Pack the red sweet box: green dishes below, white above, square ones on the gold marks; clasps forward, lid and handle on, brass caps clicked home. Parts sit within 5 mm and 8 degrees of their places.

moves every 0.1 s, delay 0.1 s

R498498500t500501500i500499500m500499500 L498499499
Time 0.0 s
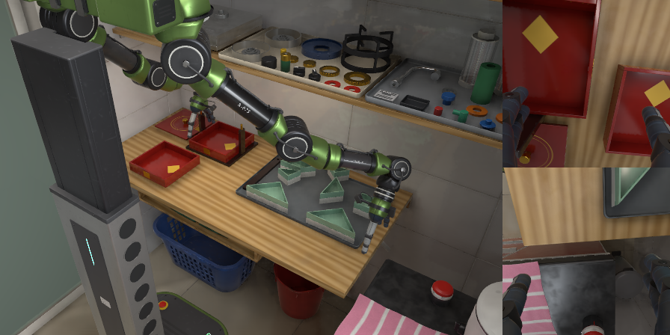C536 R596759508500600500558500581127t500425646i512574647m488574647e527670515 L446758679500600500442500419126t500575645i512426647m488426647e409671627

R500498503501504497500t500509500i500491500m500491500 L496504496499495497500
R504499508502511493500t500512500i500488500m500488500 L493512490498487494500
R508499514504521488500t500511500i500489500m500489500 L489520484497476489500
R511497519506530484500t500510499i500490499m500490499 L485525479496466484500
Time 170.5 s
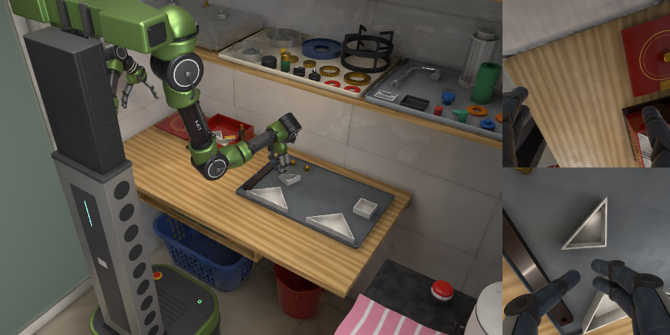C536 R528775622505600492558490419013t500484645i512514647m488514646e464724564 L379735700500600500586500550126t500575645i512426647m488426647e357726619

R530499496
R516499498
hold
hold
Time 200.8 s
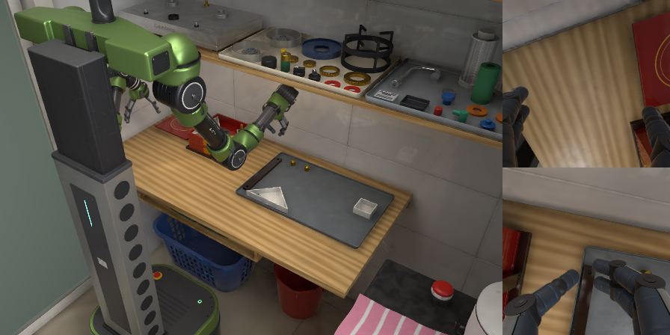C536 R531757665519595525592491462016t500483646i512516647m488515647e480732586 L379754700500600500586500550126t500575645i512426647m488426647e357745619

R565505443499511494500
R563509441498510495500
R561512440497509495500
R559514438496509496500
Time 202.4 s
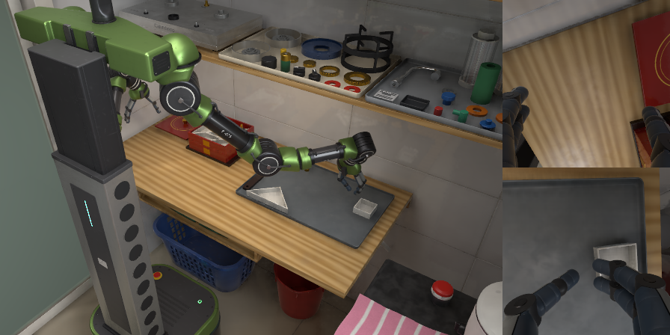C536 R598775586525597502577481439016t500483646i512516647m488515647e512718562 L380754700500600500586500550126t500575645i512426647m488426647e357745619

hold
hold
hold
R499499500
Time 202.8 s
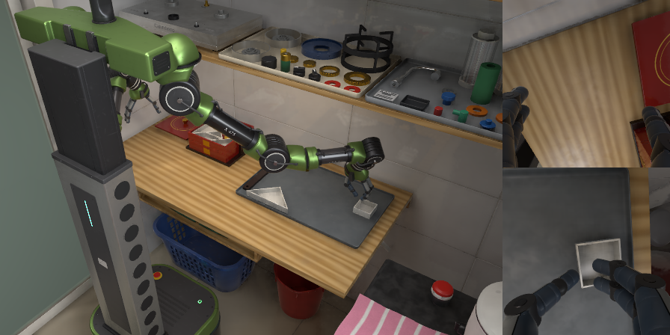C536 R602776581524597501577482439016t500483646i512516647m488515647e517713560 L380754700500600500586500550126t500575645i512426647m488426647e357745619

hold
R499501500
R499511500
R499523500
R498531500
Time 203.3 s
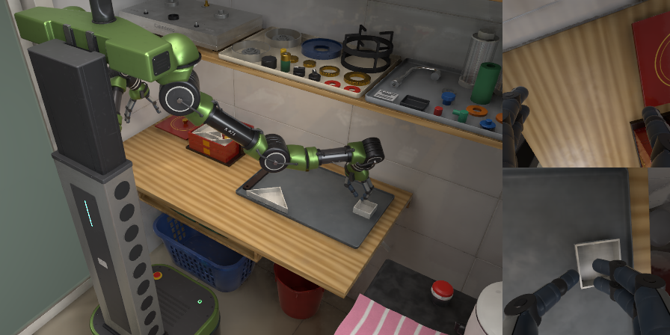C536 R602777581524597501577482439016t500483646i512516647m488515647e517713560 L380754700500600500586500550126t500575645i512426647m488426647e357745619

R498530500
R498521500
hold
hold
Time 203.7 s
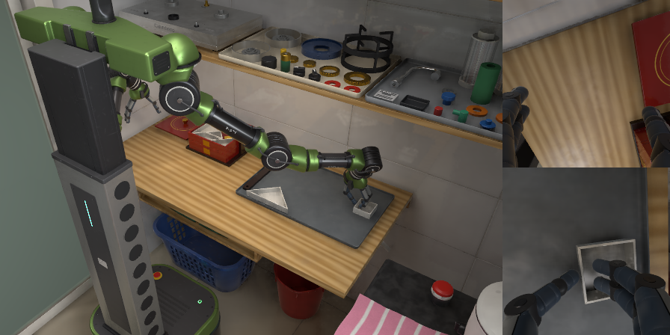C536 R602786581524597501577482439016t500483646i512516647m488515647e518711560 L380754700500600500586500550126t500575645i512426647m488426647e357745619

hold
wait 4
R498499501
hold
hold
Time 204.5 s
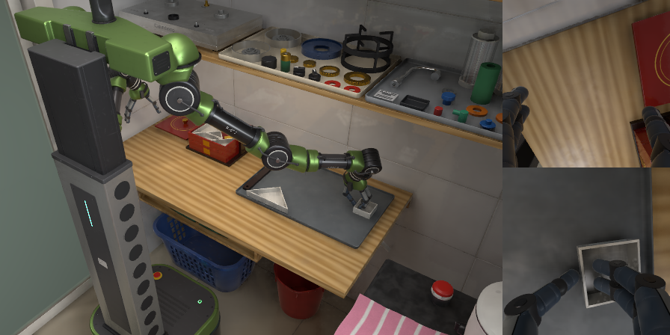C536 R602787581524597501577482439016t500483646i512516647m488515647e519711560 L380754700500600500586500550126t500575645i512426647m488426647e357745619

hold
hold
Rt500506500i500495500m500495500
hold
Rt500506500i500495500m500495500
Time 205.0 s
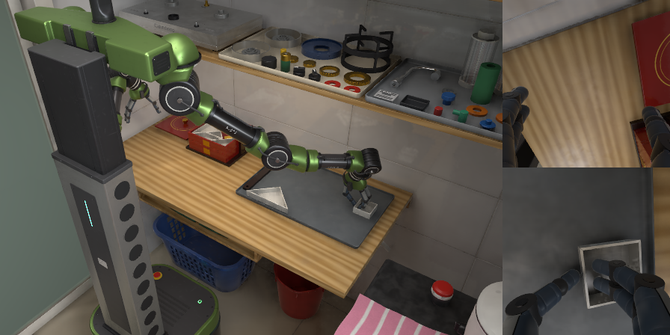C536 R602788581524597501577482439011t500486646i512514647m488514647e518711560 L380754700500600500586500550126t500575645i512426647m488426647e357745619

Rt500506500i500495500m500495500
Rt500506500i500495500m500495500
Ri500495500m500495500
Rt500502499i500499500m500499500
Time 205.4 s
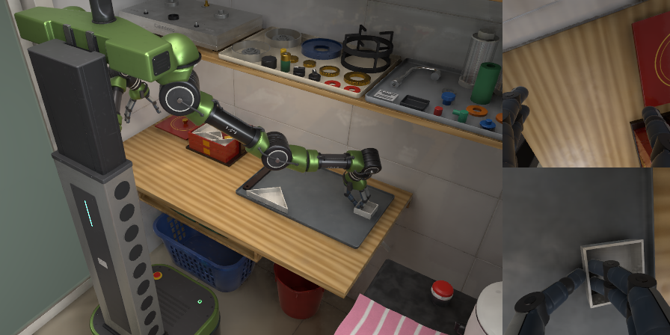C536 R602787581524597501577482439001t500491647i512509647m488509647e518711560 L380754700500600500586500550126t500575645i512426647m488426647e357745619

Rt500511494i500492496m500492496
Rt500521488i500485492m500485492
Rt500526484i500480489m500479489
R499492500
R498483500
